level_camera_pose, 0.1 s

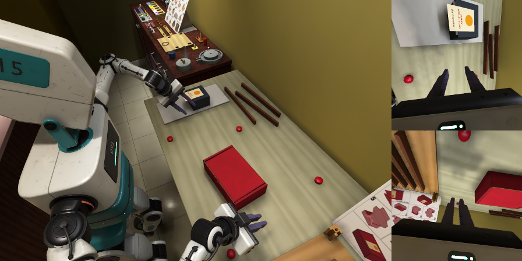R 129 726 249, 63 70 34, -48 0 88, 14. L -115 727 824, 47 86 20, 77 -51 38, 51. Base. Camera 874, -8 74 67, 99 11 0
R532682312563570534452500588014 L471682456547586520577449538051 B500500500

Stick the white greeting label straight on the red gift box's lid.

L467681468553582522574443535019
